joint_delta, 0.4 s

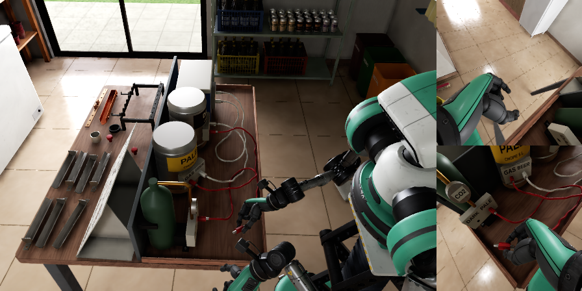R joints 3 17 -36 127 -12 -87 122, 421 -48 111, 46 59 -66, 46 -80 -38, 5, tips 12 32 124, 16 60 125, 6 45 63, -10 43 56, -22 42 51. L joints 23 41 -34 125 16 -90 136, 487 163 163, 53 -51 -68, -33 -86 38, 28, tips 15 -17 125, 15 -76 126, 7 -44 74, -10 -40 66, -21 -39 60. Torso joints 357. Base. Camera 477 601 1080, 3 -73 -68, -100 -4 0

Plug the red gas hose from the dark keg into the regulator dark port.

R580415476389449398630495t503511497i501489496m500500500r500500500l500500500 L499500500500500501500499t500500500i500500500m500500500l500500500 B500500500
